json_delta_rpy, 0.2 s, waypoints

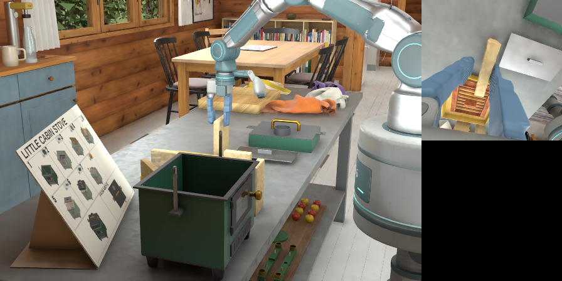R 529 -482 122, 0 0 -100, -96 29 0, 36. Base. Camera 479 1291 590, 5 -96 -29, -100 -5 0

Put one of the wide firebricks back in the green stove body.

{"arm": {"position": {"x": 1.6, "y": -0.6, "z": -1.2}, "rotation": {"roll": -0.7, "pitch": -0.3, "yaw": -0.2}}, "base": {"forward": 0.3, "left": 0.3, "turn_left": 0.0}}
